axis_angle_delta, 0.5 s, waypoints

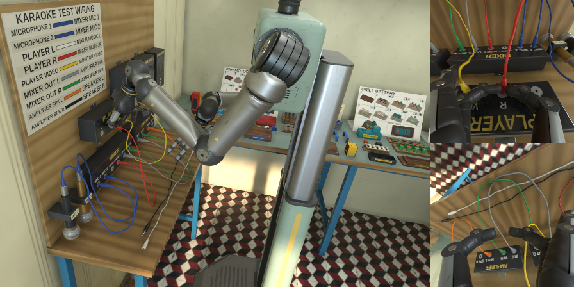R 358 -138 154, 38 -17 -91, 41 91 0, 18, tips 0 -19 129, 23 100 131, 0 17 130, -23 102 129. L 591 38 303, 37 -2 -93, 19 98 6, 5, tips 0 14 130, 23 -78 145, 0 -9 132, -23 -78 145. Base. Camera 174 1013 821, 4 -88 -48, -99 -10 9

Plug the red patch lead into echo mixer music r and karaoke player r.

right position: 0.1 -0.1 0.0; gripper: 1.8; thumb: 0.0 0.0 0.0; index: 0.0 0.4 -0.4; middle: 0.0 0.0 0.0; ring: 0.0 0.0 0.0
left position: -0.1 -0.2 0.0; rotation: -0.31 -0.22 0.93 1.0; gripper: 2.1; thumb: 0.0 0.6 -0.1; index: 0.0 -2.4 -1.5; middle: 0.0 -1.0 -0.1; ring: 0.0 -2.5 -1.6
base: 0.0 0.0 0.0
